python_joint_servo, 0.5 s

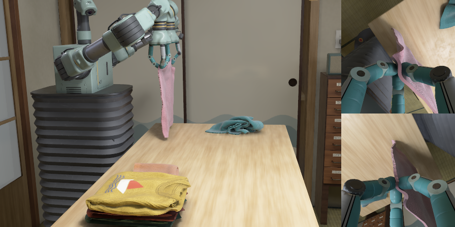R joints 113 30 -77 109 -107 127 103, 398 -95 1142, 0 7 -100, -45 89 6, 1, tips 0 -10 142, 8 3 142, -8 1 142. L joints 116 33 -81 112 -109 131 36, 389 137 1140, 0 3 -100, 100 0 0, 2, tips 0 11 144, 7 -4 143, -7 -4 142. Torso joints 332. Base. Camera 776 -1775 1290, -20 96 -20, 98 19 -3
right.servo_j([1.971, 0.517, -1.342, 1.894, -1.875, 2.219, 1.796])
right.gripper.move(0.001)
right.move_thumb(0.000, -0.010, 0.142)
right.move_index(0.008, 0.003, 0.142)
right.move_middle(-0.008, 0.001, 0.142)
left.servo_j([2.033, 0.583, -1.414, 1.948, -1.894, 2.290, 0.620])
left.gripper.move(0.002)
left.move_thumb(0.000, 0.011, 0.144)
left.move_index(0.007, -0.004, 0.143)
left.move_middle(-0.007, -0.004, 0.142)
torso.move(0.332)
base.move(0.000, 0.000, 0.000)

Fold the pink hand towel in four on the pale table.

right.servo_j([2.074, 0.542, -1.359, 1.806, -1.830, 2.282, 1.617])
right.gripper.move(0.005)
right.move_thumb(0.000, 0.003, 0.134)
right.move_index(-0.011, -0.007, 0.127)
right.move_middle(0.012, -0.007, 0.128)
left.servo_j([2.169, 0.501, -1.482, 1.804, -1.883, 2.382, 0.495])
left.gripper.move(0.010)
left.move_thumb(0.000, -0.007, 0.133)
left.move_index(-0.015, 0.008, 0.127)
left.move_middle(0.014, 0.008, 0.127)
